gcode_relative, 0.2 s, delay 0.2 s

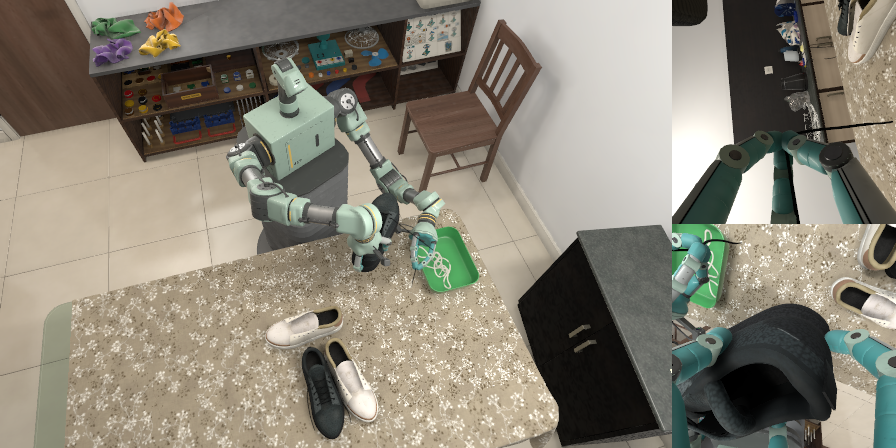R 577 -133 428, -8 16 -98, -53 -84 -9, 90, tips 0 -59 146, 44 22 145, -48 20 147. L 677 5 311, 54 -84 -6, -35 -16 -92, 0, tips 0 4 148, 4 -5 148, -6 -4 148. Base. Camera 994 -568 1564, -41 32 -85, 64 77 -1

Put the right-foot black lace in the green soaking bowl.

T1 G91 G1 X-1.6 Y-3.9 Z-3.9 A0.3 B0.2 C-0.7 S72.4
T1 M100 (index) 2.7 -2.1 1.1
T1 M100 (middle) 0.1 1.5 0.8
T2 G91 G1 X7.1 Y4.1 Z15.6 A-5.8 B7.3 C-0.7 S42.1
